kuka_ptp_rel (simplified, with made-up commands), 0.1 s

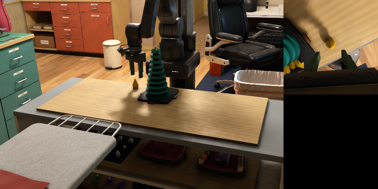R joints 0 35 112 0 34 -154, 419 -68 89, 0 0 -100, -45 -89 0, 56. Torso joints 498. Base. Camera 1922 642 662, -84 -38 -38, -40 92 -5

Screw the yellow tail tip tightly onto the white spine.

PTP_REL {A1 0.15, A2 0.82, A3 -0.24, A4 0.00, A5 -0.57, A6 -0.15}
